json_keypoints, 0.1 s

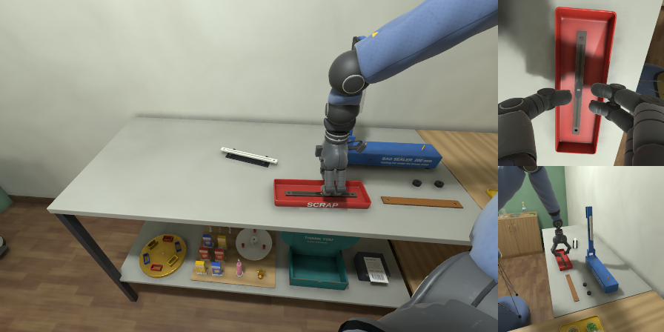R 504 -487 59, -3 -8 -100, -89 45 -1, 27, tips 0 -26 159, 15 24 160, -15 24 160. Camera 132 -42 590, 69 -32 -65, -42 -91 0
{"arm": {"points": [507.5, -478.3, 178.4, 525.0, -497.9, 59.0, 483.1, -476.9, 58.6], "thumb": [0.0, -25.5, 158.8], "index": [15.2, 24.0, 160.2], "middle": [-15.2, 23.6, 160.2]}}

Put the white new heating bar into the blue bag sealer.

{"arm": {"points": [512.3, -481.0, 201.2, 536.0, -495.5, 81.4, 488.0, -470.7, 81.1], "thumb": [0.0, -29.0, 158.7], "index": [15.2, 27.9, 160.2], "middle": [-15.2, 27.3, 160.5]}}
